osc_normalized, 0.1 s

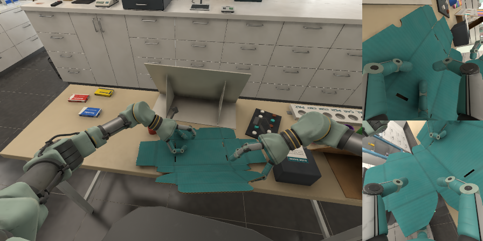R 434 -89 114, -31 77 -56, 25 -51 -83, 70, tips 0 -42 144, 35 21 144, -40 22 144. L 548 91 24, 7 -81 -58, 10 -57 81, 44, tips 0 30 133, 26 -16 133, -25 -13 132. Base. Camera 101 17 611, 68 16 -71, 23 -97 0

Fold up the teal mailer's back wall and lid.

[0.074, 0.019, 0.011, -0.052, 0.057, -0.064, 0.24, 0.000, 0.000, 0.000, 0.000, 0.000, 0.000, 0.014, -0.002, -0.001, 0.000, 0.000, 0.000, 0.000, 0.000, 0.000, 0.24, 0.000, 0.000, 0.000, 0.000, 0.000, 0.000, 0.000, 0.000, 0.000, 0.000, 0.000, 0.000]
